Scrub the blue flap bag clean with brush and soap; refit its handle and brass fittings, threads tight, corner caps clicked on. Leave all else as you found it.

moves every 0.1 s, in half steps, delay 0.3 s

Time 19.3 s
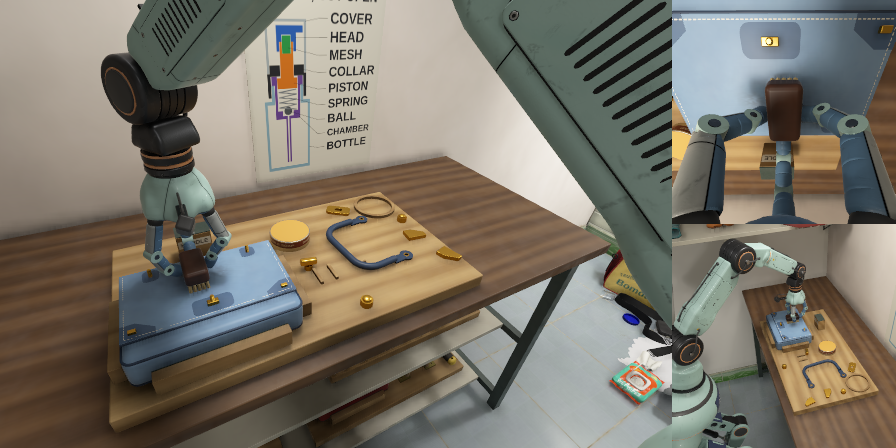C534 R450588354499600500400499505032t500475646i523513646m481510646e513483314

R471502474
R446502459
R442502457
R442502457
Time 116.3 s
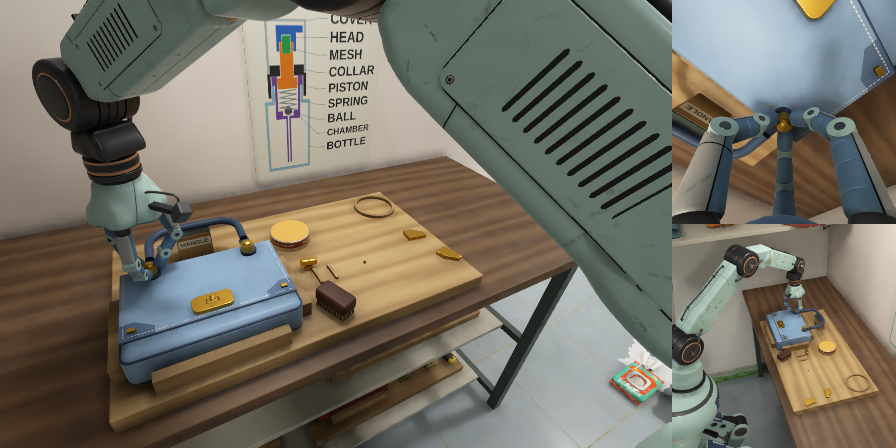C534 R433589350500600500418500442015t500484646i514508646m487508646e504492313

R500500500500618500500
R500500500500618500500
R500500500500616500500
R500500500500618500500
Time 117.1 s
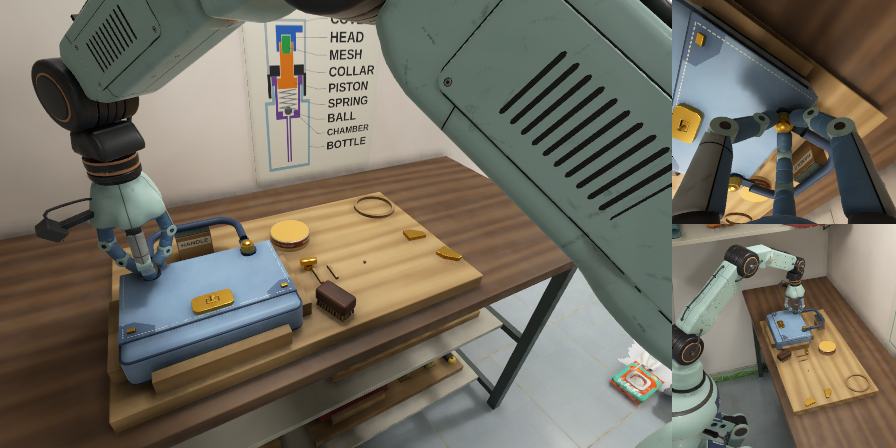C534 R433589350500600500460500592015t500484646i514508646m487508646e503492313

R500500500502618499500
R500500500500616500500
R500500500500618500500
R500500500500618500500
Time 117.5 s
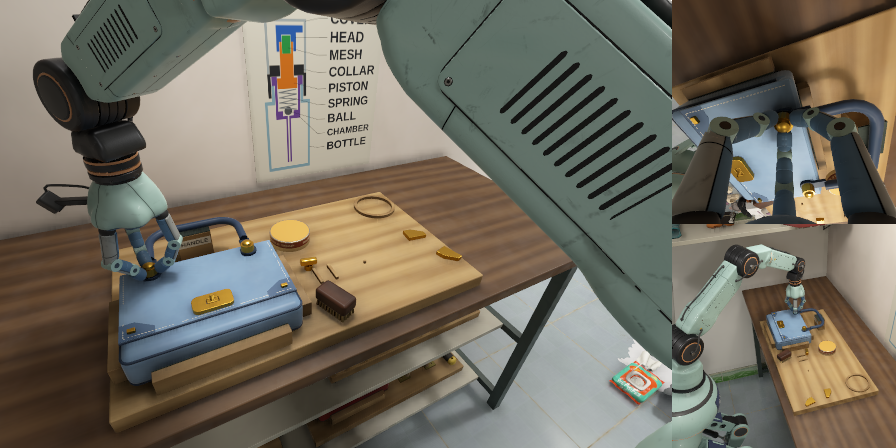C534 R433589350500600500545500589015t500484646i514508646m487508646e503492313

R500500500502616499500
R500500500502592499500
R499500498500544500500
hold
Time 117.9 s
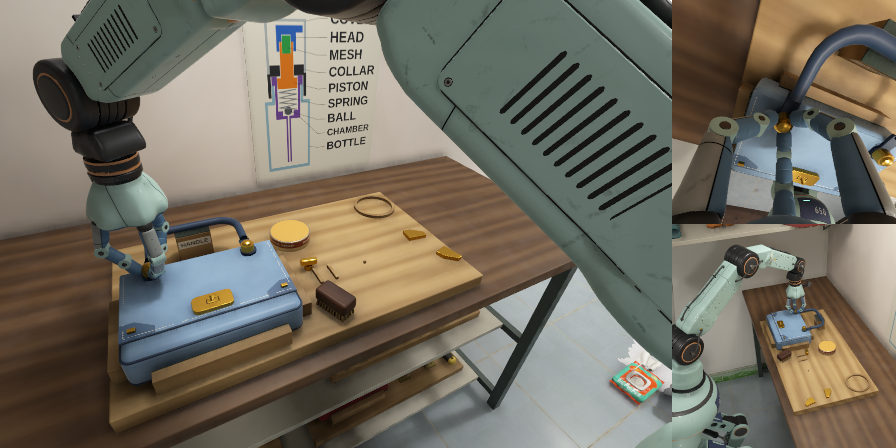C534 R433589350500600500597500523015t500484646i513508646m487508646e504492313

hold
Rt500511495i486492493m513490492
Rt500504499i495497498m505497498
Rt500499500i501500500m499500500
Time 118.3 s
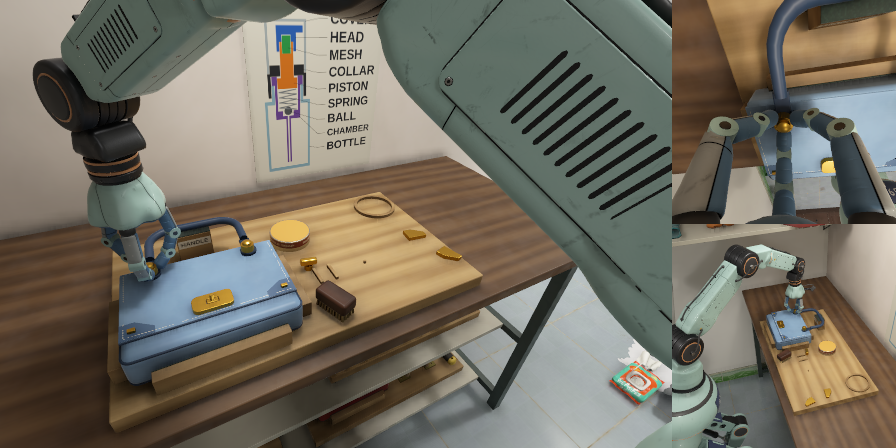C534 R433589350500600500598500481015t500484646i513508646m487508646e504492313

Rt500497500i502502500m497501500
R500502500t500496499i502502499m497501499
hold
Rt500499500m499501500
Ri501500500m498501500
R500500500500492500500t500499501i502500501m498501501
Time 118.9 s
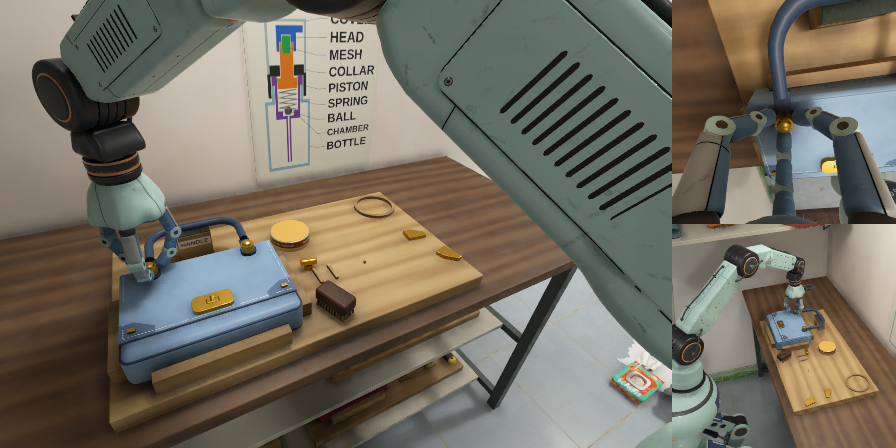C534 R433589350500600500598500482022t500481646i516510646m484509646e503492313

R500496500500454500500
R500494500500412500500i502501501
R500492500500392500500t500499500m499501500
R500492500500388500500
R500494500498388501500
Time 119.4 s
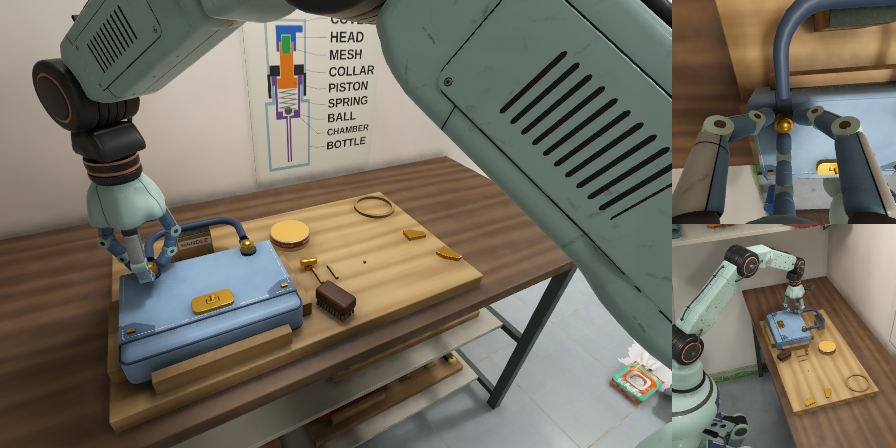C534 R433589350500600500600500496025t500479646i518510646m482510646e503492313

R500498500498388501500
R500500500500388500500
R500500500500386500500
R500500500500388500500
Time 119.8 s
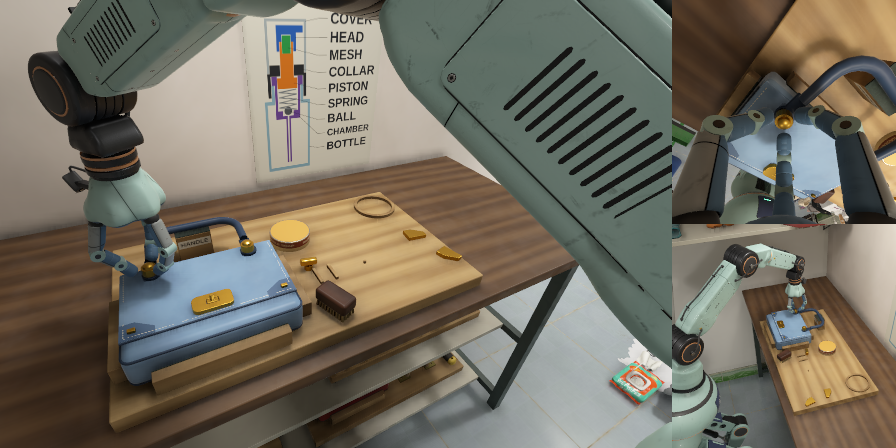C534 R433587350500600500571500571027t500479646i519511647m481511646e504492313

R500500500500390500500
R500500500498388501500
R500500500498388501500
R500500500500390500500
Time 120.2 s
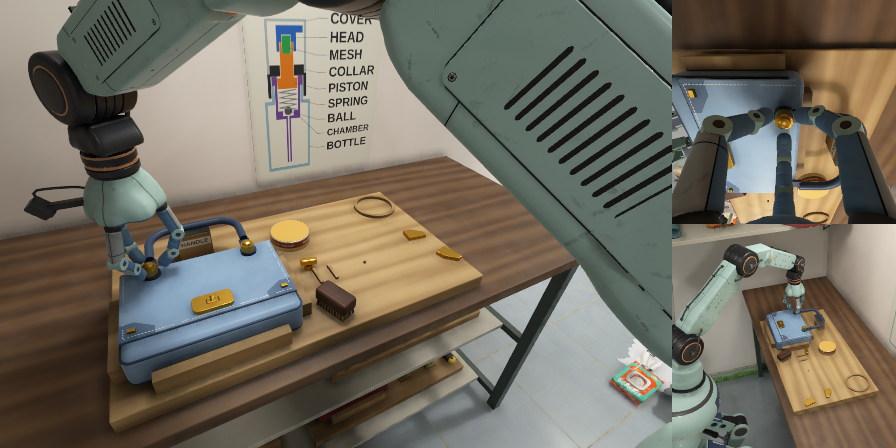C534 R433587350500600500494500600027t500478646i519511647m481511646e504491313

R500500500500386500500
R500500500500388500500
R500500500500388500500
R500500500500390500500
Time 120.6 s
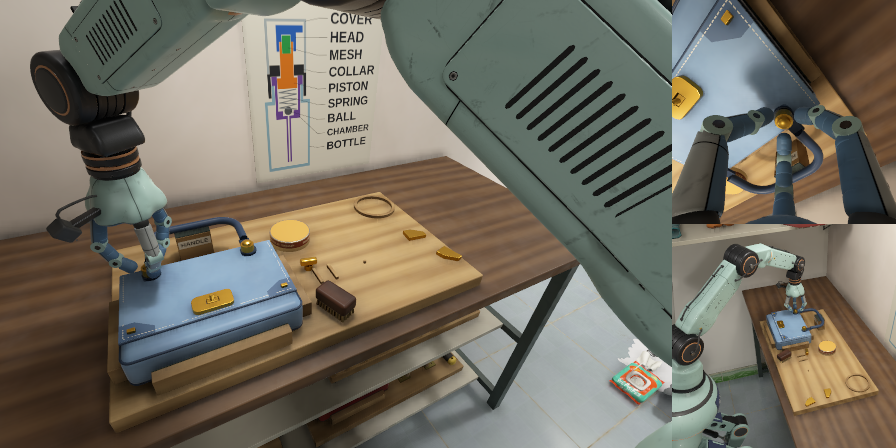C534 R433587350500600500422500562027t500478646i519511647m481511646e504491313

R500500500500388500500
R500500500500386500500
R500500500500386500500
R500504500500388500500
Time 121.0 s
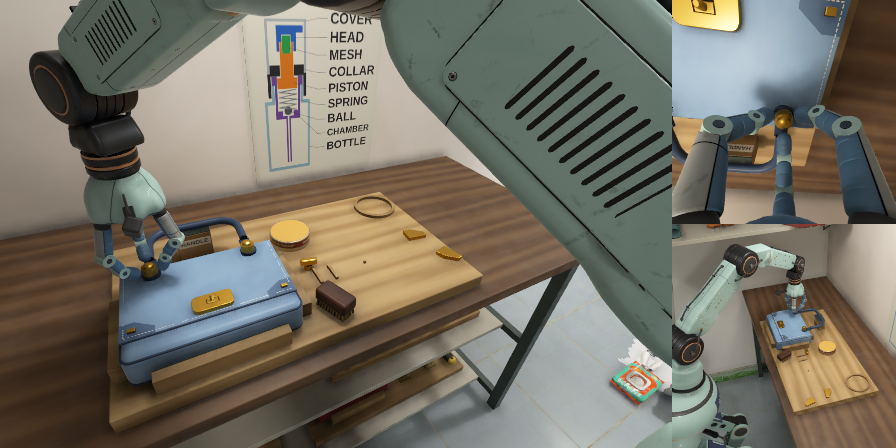C534 R433587350500600500401500484027t500478646i519511647m481511646e504491313

R500506500500390500500
R500506500500388500500
R500504500500394500500t500504500i496497500m504498500
R500504500500434500500
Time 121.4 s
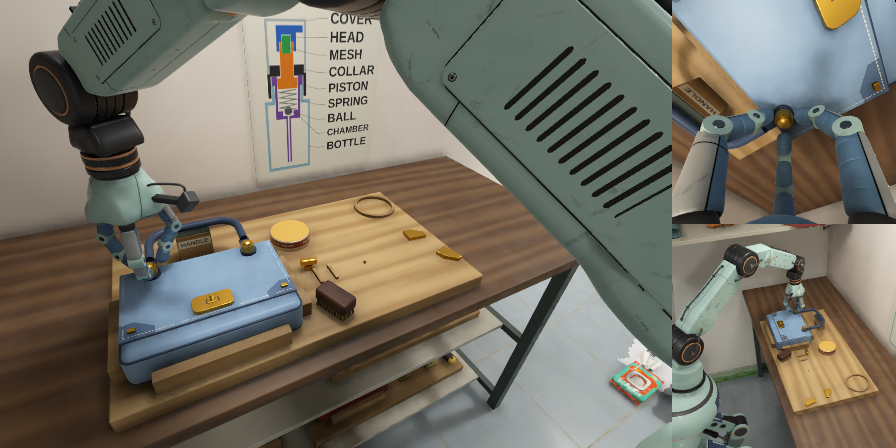C534 R433587350500600500447500416027t500478646i519511647m481511646e504492313

R500502500500476500500t500504500i496497500
Rt500504500i495498500m504498500
Rt500499500i495498500m504498500
Rt500499500i500500499m501499500
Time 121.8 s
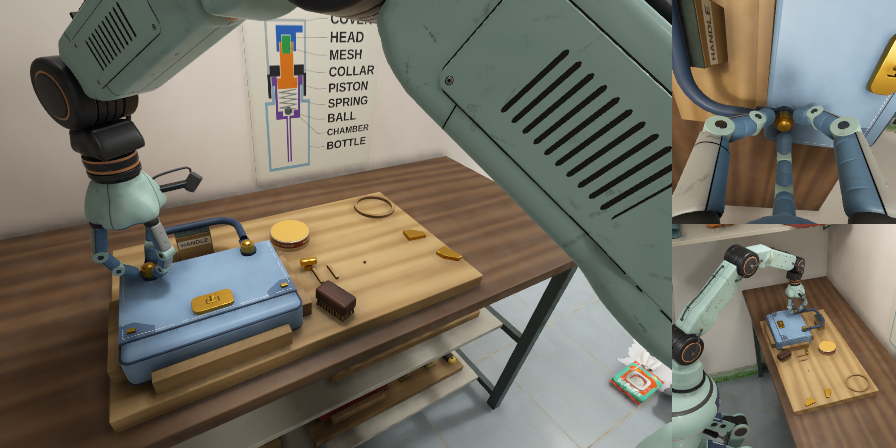C534 R433588350500600500513500401022t500481646i516509647m483510646e503492313

Rt500506497i492495495m507496496
Rt500513494i485491490m514492491
R500500500500508500500t500515493i482490489m517490489
R500500500500548500500t500510496i485492492m513492493
R500502500500592500500
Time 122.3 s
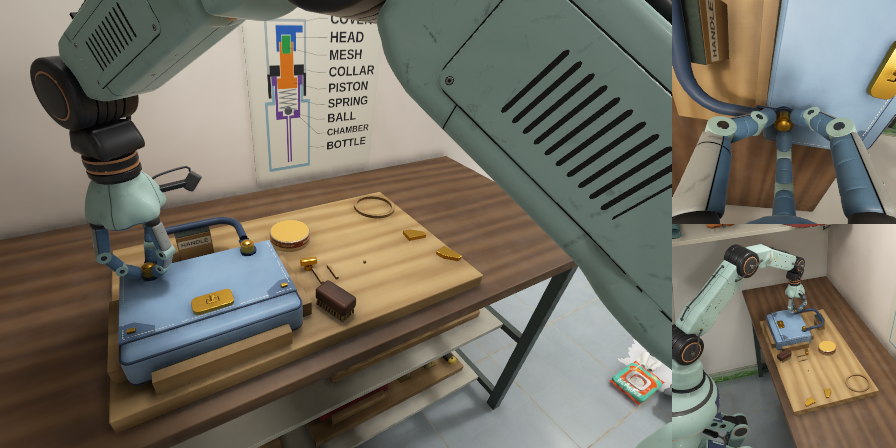C534 R433588350500600500515500401018t500482646i515508647m485509647e504492313

R500502500500614500500t500511495i484492491m513492492
R500504500500620500500t500513494i482491490m515491491
R500504500500620500500t500514493i480490489m517490490
R500504500500618500500t500515493i479490488m518489489
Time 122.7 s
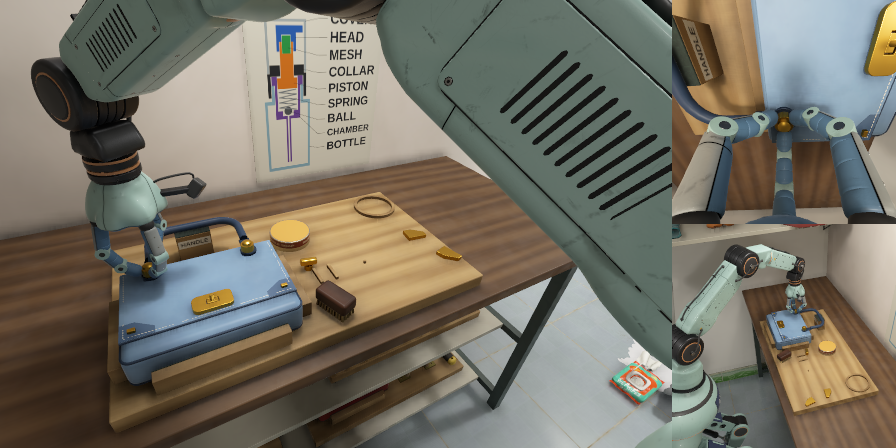C534 R433589350500600500480500402016t500484646i514507646m487508646e503492313

R500504500500620500500
R500504500500620500500
R498504501500618500500
R498504501499618498500
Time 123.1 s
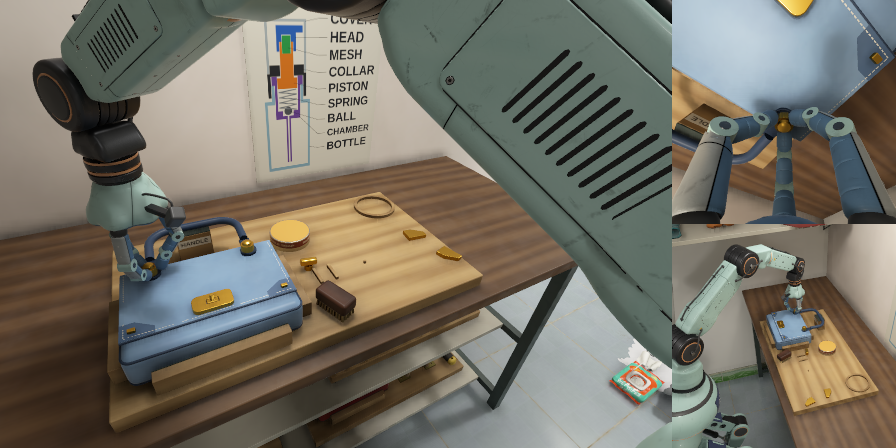C534 R433589350500600500411500454015t500484646i514507646m487508646e504492313

R500504500499616498500
R500504500500618500500
R500504500502618499500
R500504500502618499500
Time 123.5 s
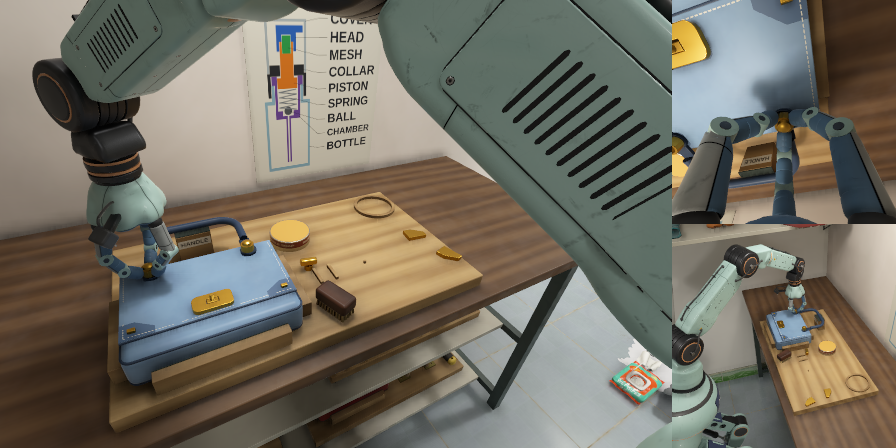C534 R433589350500600500408500540015t500484646i513507646m487508646e503492313

R500504500500618500500
R500504500500618500500
R501504502500616500500i479491488
R500504500502618499500
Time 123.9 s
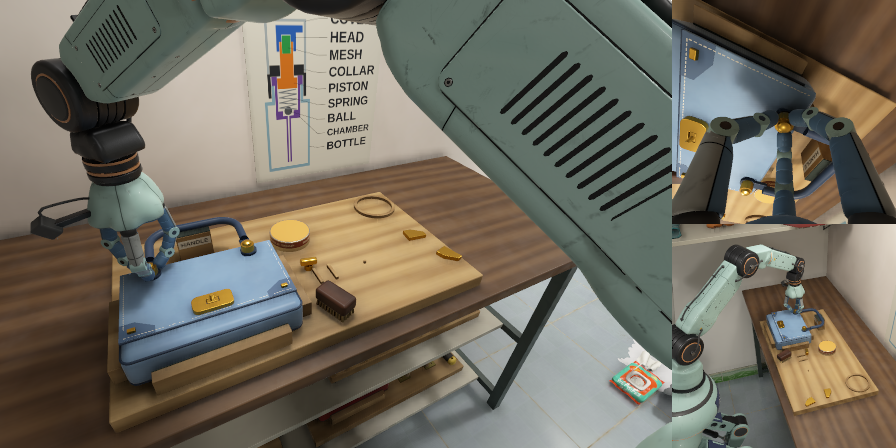C534 R433589350500600500473500596015t500484646i513507646m487508646e503492313

R500504500502618499500
R500502500500610500500
R500500500500568500500i478493488
R500498500500530500500
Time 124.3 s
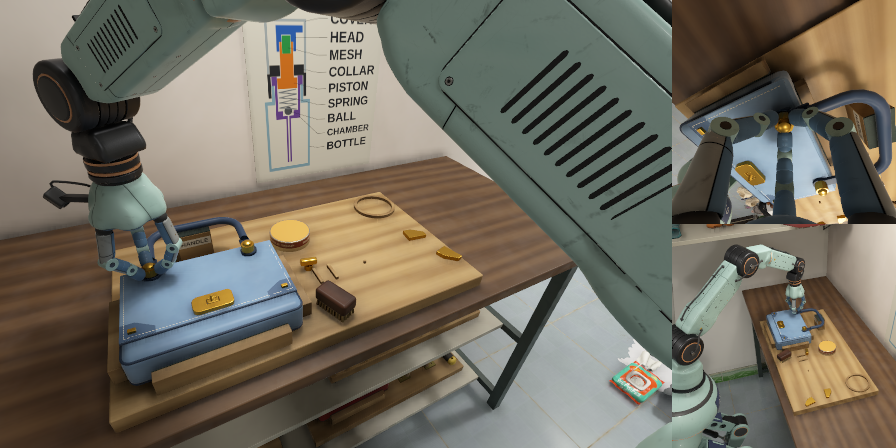C534 R433589350500600500557500582015t500485646i514507646m487509646e503492313

R500498500500536500500
R500498500500562500500
R500498500500576500500m516486489
R500500500500574500500t500513493i476496488m515484489
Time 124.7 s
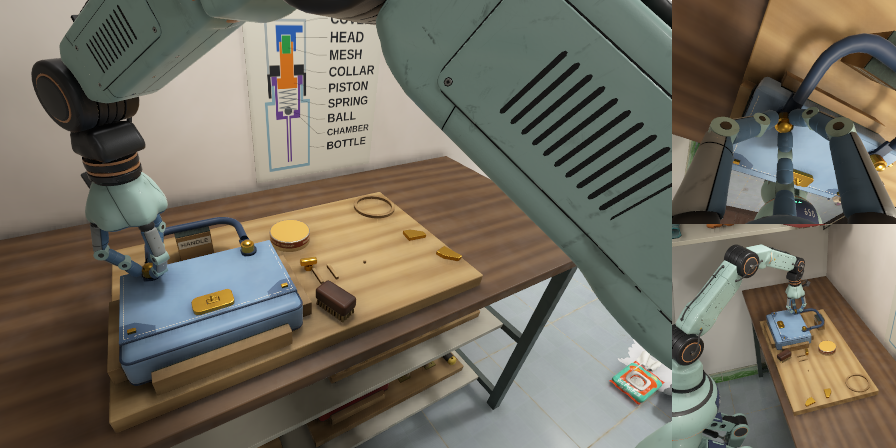C534 R433589350500600500592500540015t500485646i514507646m487509646e503492313

R502500499500548500500i475499488m514481489
Ri474502488m512479489
hold
Ri473503488m509477490
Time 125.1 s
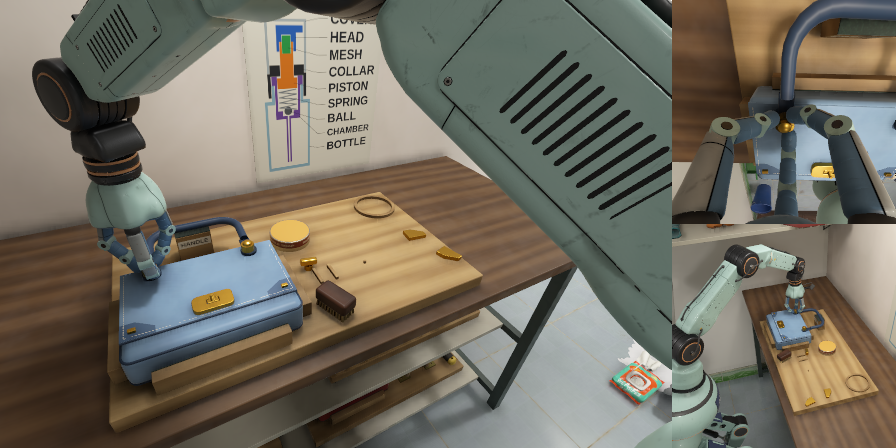C534 R433589350500600500600500492015t500486645i515502646m490513645e504492313

Rt500510495i479500491m510485492
Rt500504498i493500498m503494498
Rt500499500i501500500m499501500
Rt500497500i503502500m497501500
R500500500t500495500i504504500m495502500
Rt500494500i504507500m492500500
Ri503508501m493498501
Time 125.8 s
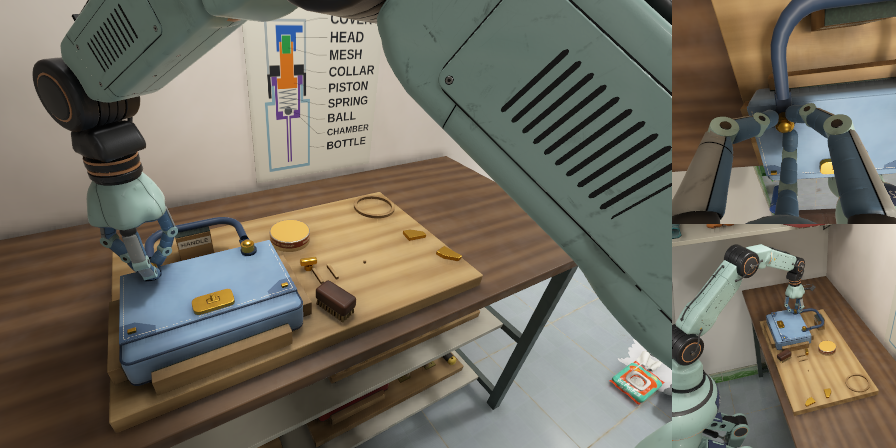C534 R433589350500600500599500484017t500484646i517501646m491514646e504492313

Ri501506501m494497501
Rt500499501m497497501
Ri499502500
hold
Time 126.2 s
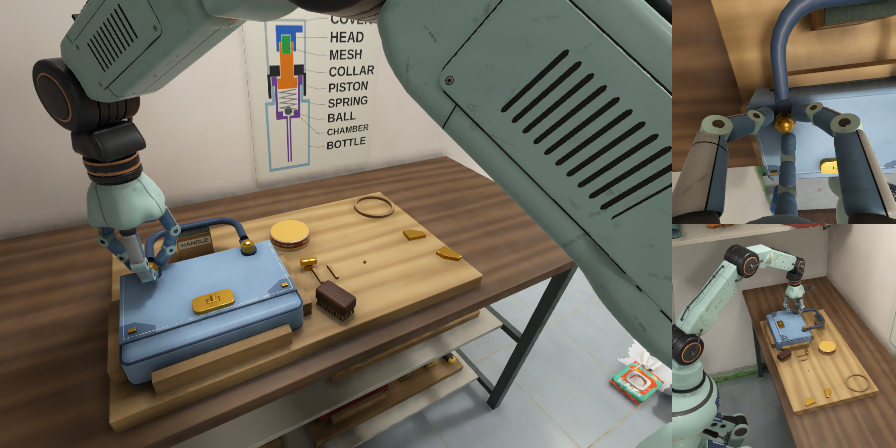C534 R433589350500600500599500484028t500478646i521508646m484515646e504492313

hold
R501490502500498500500t500498500i502501500m498501500
R507476502500490500500t500501500i499500500m501499500
R519458508500466500500t500505498i494497498m505496498
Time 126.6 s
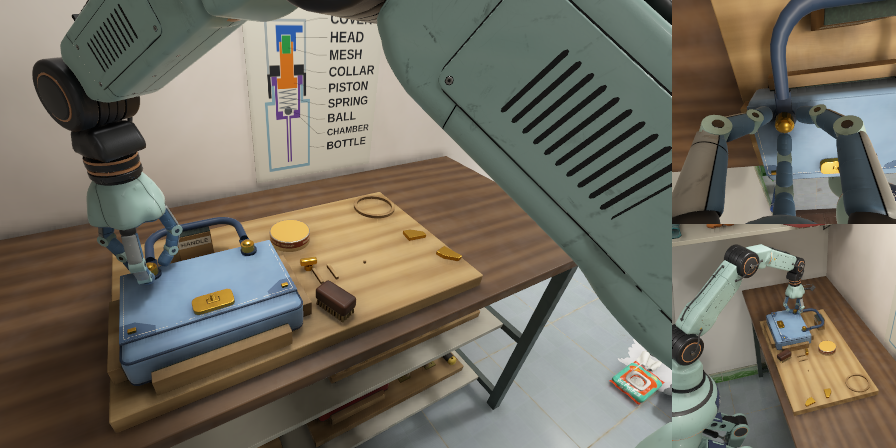C534 R433589350500600500599500484030t500477647i520511647m481512647e504492313

R533446515500442500500t500501500i499500500m500499500
R548450520500420500500t500504498i496497498m504497498
R557466523500404500500t500499501i501500501m499501501
R563484526500394500500i501500501
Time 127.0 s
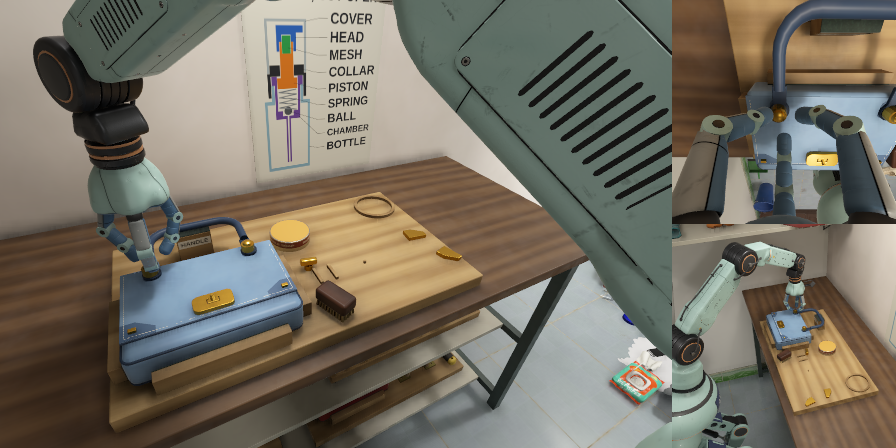C534 R436582351500600500600500502025t500479646i518511646m482510646e506489313

R563500526499394498500
R563508526499394498500
R563508526500394500500
R563508526500394500500
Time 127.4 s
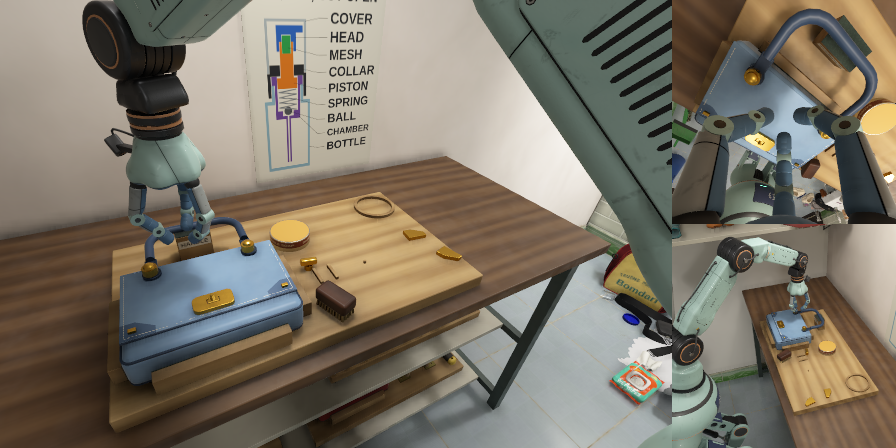C534 R448576356499600500574500567026t500479647i518510647m482510646e515481313

R563508526500392500500
R563510526500392500500
R562512524500394500500
R562514524500394500500
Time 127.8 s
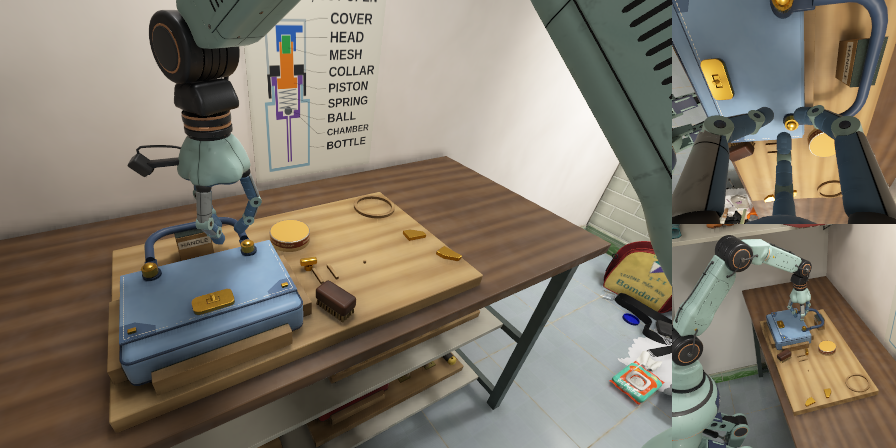C534 R462578362500600500504500600026t500478647i518510647m482511647e522476314

R564518525500392500500
R562526524500394500500
R562530524502394499500
R559532524502398499500
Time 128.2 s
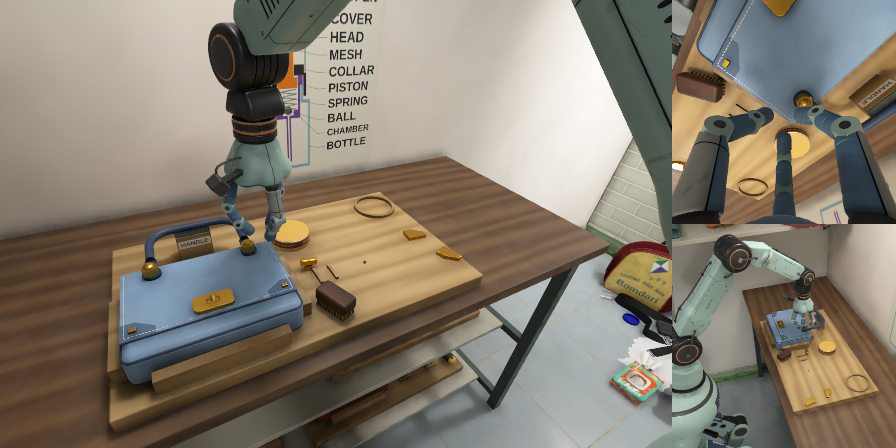C534 R476581367499600500431499573026t500478647i518510647m482511647e528473316

R555530522500406500500
R542522517500428500500
R527514511500454500500
R512506505502478499500
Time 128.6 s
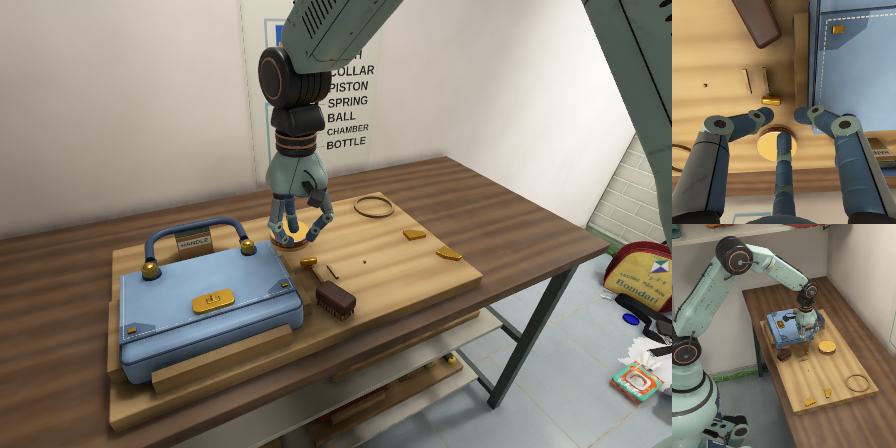C534 R489588372499600500400499504026t500478647i518510647m482511647e533473319

R503502500
R499500498
R500500500500500500500
R500500500
